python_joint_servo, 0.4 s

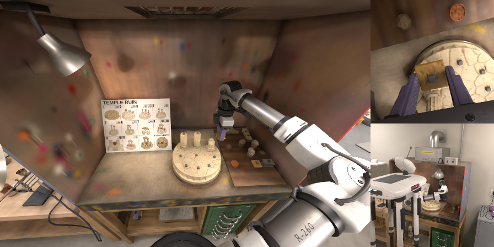R joints 74 103 -79 99 -76 99 -61, 700 -191 1033, 0 0 -100, -100 2 0, 39. Torso joints 626. Base. Head -2 36. Camera 257 -3 1433, 80 -3 -59, -4 -100 0
arm.servo_j([1.289, 1.791, -1.371, 1.736, -1.322, 1.727, -1.063])
arm.gripper.move(0.039)
torso.move(0.626)
base.move(0.000, 0.000, 0.000)
head.move(-0.039, 0.636)

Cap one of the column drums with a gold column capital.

arm.servo_j([1.142, 1.865, -1.325, 1.748, -1.235, 1.756, -0.912])
arm.gripper.move(0.029)
